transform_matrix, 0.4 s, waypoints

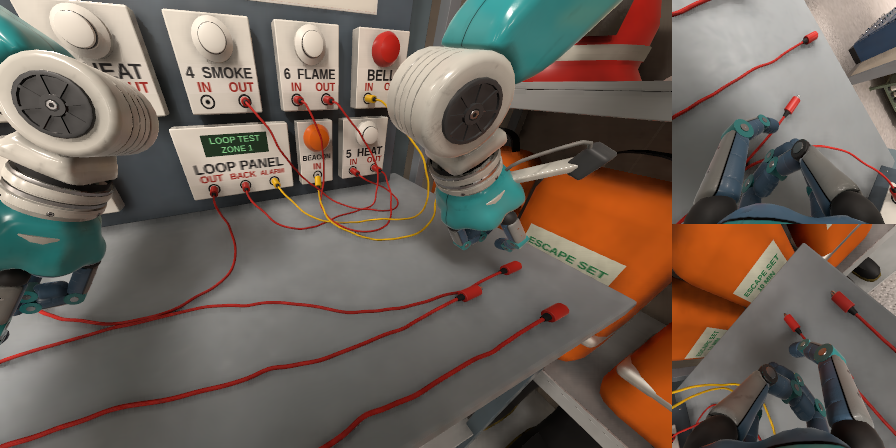R 419 -209 71, 25 -59 -77, -30 71 -64, 0, tips 0 24 80, 17 0 123, 0 -5 97, -16 0 123. L 299 311 60, -33 53 -78, -41 67 62, 0, tips 0 -24 79, 17 0 123, 0 6 95, -17 0 123. Base. Head 0 32. Camera 166 0 246, 85 0 -53, 0 -100 0
right matrix: -0.922 -0.296 0.250 0.419 -0.387 0.707 -0.592 -0.209 -0.001 -0.642 -0.766 0.071; gripper: 0.000; thumb: 0.000 0.024 0.080; index: 0.017 0.000 0.123; middle: 0.000 -0.005 0.097; ring: -0.016 0.000 0.123
left matrix: -0.850 -0.411 -0.330 0.299 -0.527 0.665 0.529 0.311 0.002 0.623 -0.782 0.060; gripper: 0.000; thumb: 0.000 -0.024 0.079; index: 0.017 0.000 0.123; middle: 0.000 0.006 0.095; ring: -0.017 0.000 0.123
base: 0.000 0.000 0.000
head: 0.000 0.556

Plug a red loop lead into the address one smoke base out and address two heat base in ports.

right matrix: -0.931 -0.277 0.239 0.402 -0.365 0.718 -0.592 -0.219 -0.008 -0.638 -0.770 0.047; thumb: 0.000 0.023 0.084; middle: 0.000 -0.011 0.087; ring: -0.017 0.000 0.124
left matrix: -0.849 -0.412 -0.331 0.298 -0.528 0.664 0.529 0.320 0.002 0.624 -0.781 0.046; thumb: 0.000 -0.023 0.084; middle: 0.000 0.012 0.086
